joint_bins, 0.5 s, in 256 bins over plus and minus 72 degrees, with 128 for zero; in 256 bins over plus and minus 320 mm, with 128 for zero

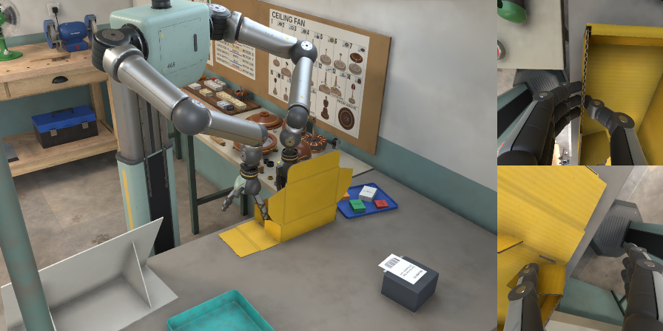R joints 70 6 -113 84 -65 -13 -26, 402 -4 847, -8 -3 -100, -97 -24 9, 126, tips 0 -75 145, 23 74 146, 0 74 146, -23 74 147. L joints 74 30 -113 91 -58 -15 -52, 471 163 857, 0 0 -100, 93 -37 0, 0, tips 0 11 144, 23 -5 146, 0 -4 146, -23 -3 145. Torso joints 902. Base. Camera 1298 -1147 1834, -53 69 -48, 79 61 0

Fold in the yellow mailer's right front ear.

127 119 127 122 128 130 131 255 128 128 128 128 128 128 128 128 128 128 128 128 128 128 128 128 128 128 128 0 128 128 128 128 128 128 128 128 128 128 128 128 128 128 128 128
